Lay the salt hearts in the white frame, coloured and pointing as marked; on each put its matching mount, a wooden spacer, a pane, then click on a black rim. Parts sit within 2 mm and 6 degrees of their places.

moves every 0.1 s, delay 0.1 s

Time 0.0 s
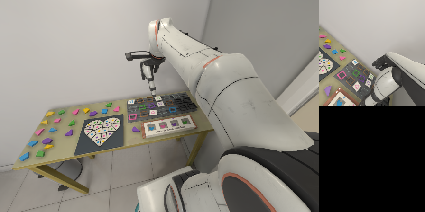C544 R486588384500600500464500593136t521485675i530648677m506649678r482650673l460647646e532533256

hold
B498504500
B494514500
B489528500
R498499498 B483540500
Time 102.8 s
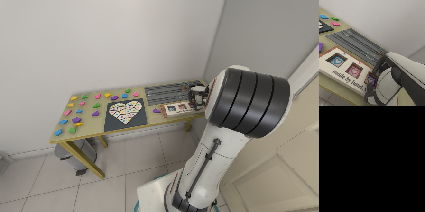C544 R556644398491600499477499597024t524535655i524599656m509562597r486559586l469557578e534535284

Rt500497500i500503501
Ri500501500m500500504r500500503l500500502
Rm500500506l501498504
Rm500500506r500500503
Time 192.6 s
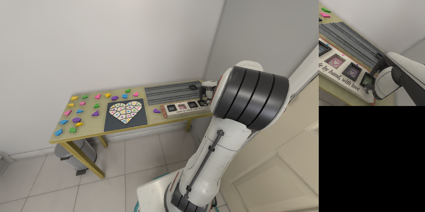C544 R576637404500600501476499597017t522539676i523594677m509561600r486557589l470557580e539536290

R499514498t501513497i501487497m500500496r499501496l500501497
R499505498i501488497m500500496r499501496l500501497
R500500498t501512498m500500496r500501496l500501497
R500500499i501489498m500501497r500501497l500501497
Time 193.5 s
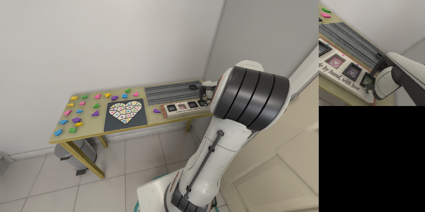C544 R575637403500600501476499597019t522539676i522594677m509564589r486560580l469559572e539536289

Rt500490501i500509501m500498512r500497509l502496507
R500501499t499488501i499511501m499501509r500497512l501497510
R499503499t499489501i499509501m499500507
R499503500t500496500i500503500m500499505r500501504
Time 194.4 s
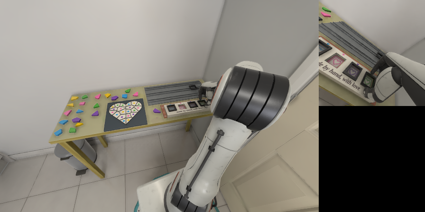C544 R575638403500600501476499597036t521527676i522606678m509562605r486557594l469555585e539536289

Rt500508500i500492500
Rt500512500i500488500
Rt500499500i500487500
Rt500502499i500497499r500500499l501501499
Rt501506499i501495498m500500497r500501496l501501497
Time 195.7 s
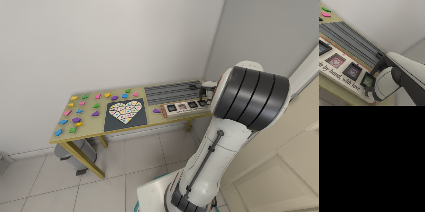C544 R575638403500600501476499597030t521531677i521601678m509562596r486558585l469557577e539536289

hold
R500493501t501506499i501495499m500500499
R499487504t500502500i500498500m500500499
R498485513t500497500i500503500m500500501
R497488524500500501500t499491500i499509500m500500503r500500503l500500502
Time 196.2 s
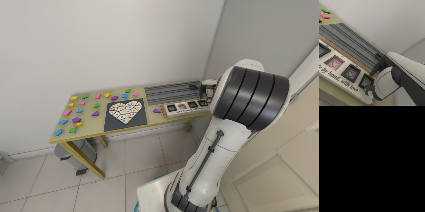C544 R575634404500600501476499597025t522534676i521598678m509562595r486558585l469557577e539536289

R496492536499500502500t500492500i500509500m500500503r500498504
R496496544500500502500m500500503r500498504l500500504
R495499546500500502500i500502500m500500507r500500503
R495500547500500502500r500500503
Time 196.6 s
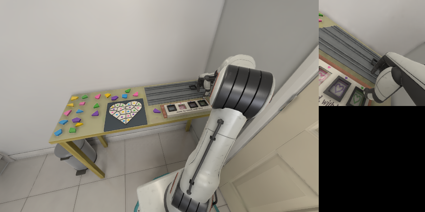C544 R573632421497600499476500597038t521525676i521608678m509562600r486556590l469557581e543540299

R495500548501500502500l500499502
R495500547501500503500r499500502
R495500544r499501502l501499501
R496502539502501502500l501499501
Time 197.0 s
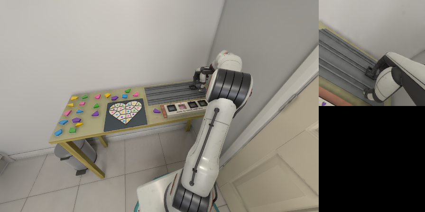C544 R571632441493600497476501597039t522525676i521608678m509562605r486556593l469556583e548551316

R497505531l501499501
R498508523502500501500
R498509512
R499509504
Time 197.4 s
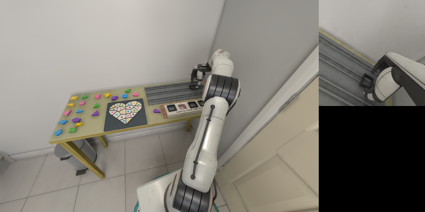C544 R569635454491600498476500597039t522525676i521608678m509562605r486557594l470555584e550561327

R500505500
hold
hold
R500499498500500500500
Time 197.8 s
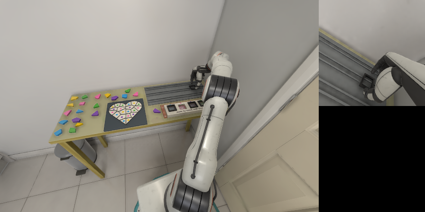C544 R573639461491600499476499597039t522525676i521608678m509562605r486557594l470555584e554564335

hold
hold
R499503499
R499507499
R499508498
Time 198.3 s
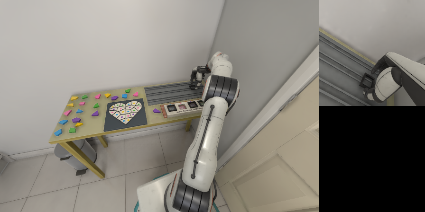C544 R569639454491600499476499597039t522525676i521608678m509562605r486557594l470555584e551562329

R500505498
R500502499
hold
hold
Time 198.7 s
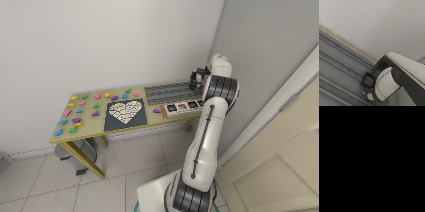C544 R573643460491600499476499597039t522525676i521608678m509562605r486557594l470555584e554565335

hold
Rt500506500i500494500
Rt500512500i500489500
Rt500512500i500488500
Rt500500499i501499500
Rt500503499i501495499m500500498r500500498l500500499
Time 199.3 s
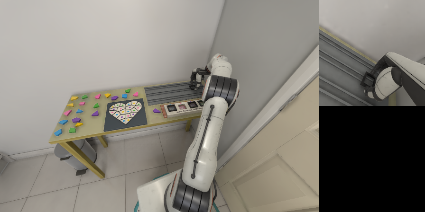C544 R573643460491600499476499597031t521531677i521603679m509562605r486557594l470555584e554565335

Rt500505499i501494498m500500495r500500496l501500496
Rt500507499i500493498r500500496l501501496
Rt501508499m500500495r500500496l501501496
Rm500500496r500500496l501501496
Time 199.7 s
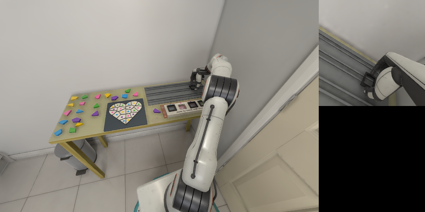C544 R569641454491600499476499597031t521530677i521602678m509562600r486557590l470556581e551563329

Ri501494500m500500496r500501496
Rt501507499m500501496r500501496l500501497
R499495499
R499488498r500502498
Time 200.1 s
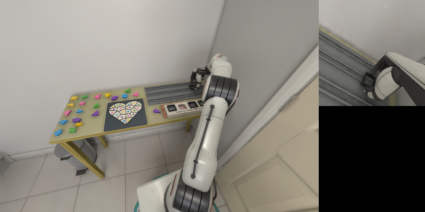C544 R569641454491600499476499597031t521530677i521602678m509562595r486557585l470557577e551563329

R496482493
R492478483
R485481472
R479487462
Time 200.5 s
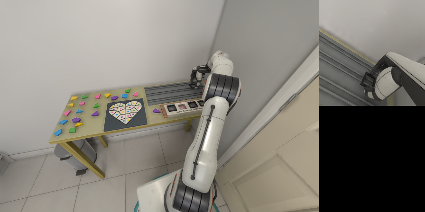C544 R571637457491600499476499597031t522530677i521602678m509563594r486559584l470558576e553560331

R476494455
R475497453
R475499454499500500500
R475499454
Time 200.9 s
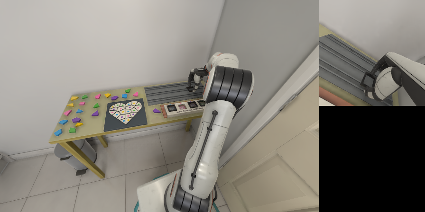C544 R559632433491600500477498597031t522530677i521602678m509563594r486559584l470558576e542544308

R475499454
R475499454
R476500455
R478500457
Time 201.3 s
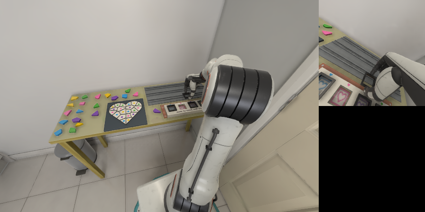C544 R548632413492600500477498597031t522530677i521602678m509563594r486559584l470558576e534536290

R480502462
R484504470498500501500
R488507479
R494508489499500500500
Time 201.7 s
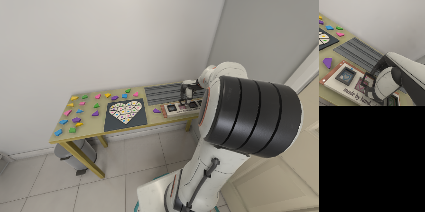C544 R540633397492600500477498597031t522530677i521602678m509563594r486559584l470558576e528533275

R498507495
R499504499
R500501500
hold
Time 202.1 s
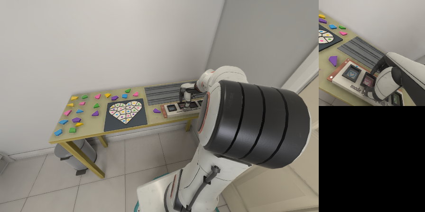C544 R538636394492600499477499597031t522530677i521602678m509563594r486559584l470558576e528533273

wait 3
R500500500
hold
R500500500
hold
hold
R500503499
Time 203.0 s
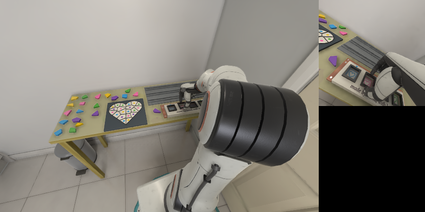C544 R538636394491600499477499597031t522530677i521602678m509563594r486559584l470558576e528533273

R501506499500501500500
R501505499
hold
hold
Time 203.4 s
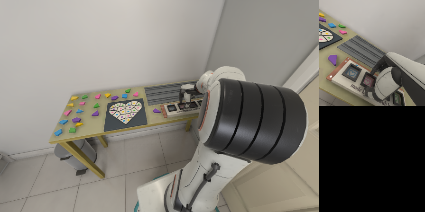C544 R538638394491600499478499598031t522530677i521602678m509563594r486559584l470558576e528533274

hold
Rt500503499i500497499
Rt499500500i500499500
R500498500500500499500t500499500i500501500
R499496499500499498500t500499500i500502500
R499495499501499497500t500498500i500502500
